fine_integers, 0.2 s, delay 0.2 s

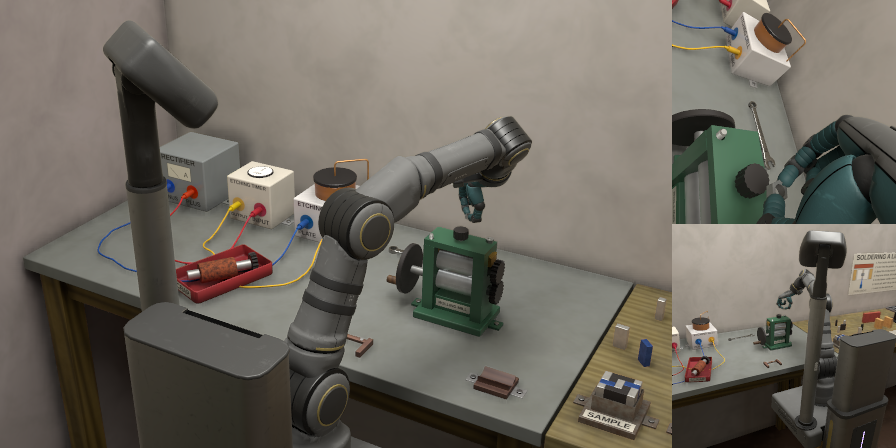R 520 -57 217, 0 0 -100, 73 69 0, 3, tips 15 27 91, 15 48 92, 6 37 54. Base. Camera -874 -621 961, 76 46 -45, 51 -86 -1
51969,-5666,21706,12391,28859,-7,326,1499,2699,9062,1525,4842,9173,570,3728,5439,0,0,0

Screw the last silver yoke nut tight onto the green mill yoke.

51569,1216,18043,10862,29512,28,0,1548,3089,8928,1576,4440,8971,570,3687,5466,0,-5,-1
